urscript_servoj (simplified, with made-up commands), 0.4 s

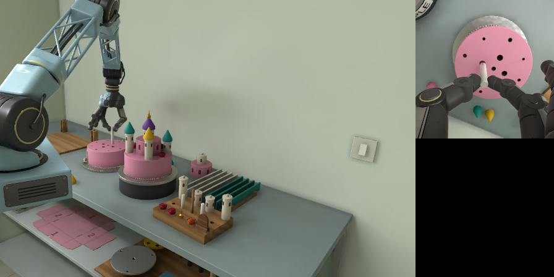R joints -36 47 24 85 -20 52 -75, 534 600 196, -3 2 -100, -77 64 3, 6, tips 0 -17 174, 30 94 176, 0 12 176, -30 95 176. Torso joints 655. Base. Camera -15 -955 658, 56 77 -29, 82 -57 6
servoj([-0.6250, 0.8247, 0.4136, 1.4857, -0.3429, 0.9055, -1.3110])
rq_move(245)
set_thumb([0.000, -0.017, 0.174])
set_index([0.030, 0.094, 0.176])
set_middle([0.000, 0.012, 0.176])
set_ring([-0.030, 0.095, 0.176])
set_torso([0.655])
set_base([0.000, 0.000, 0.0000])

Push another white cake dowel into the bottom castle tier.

servoj([-0.6252, 0.8279, 0.4112, 1.4894, -0.3471, 0.8885, -1.3104])
rq_move(255)
set_thumb([0.000, 0.002, 0.166])
set_middle([0.000, -0.016, 0.161])
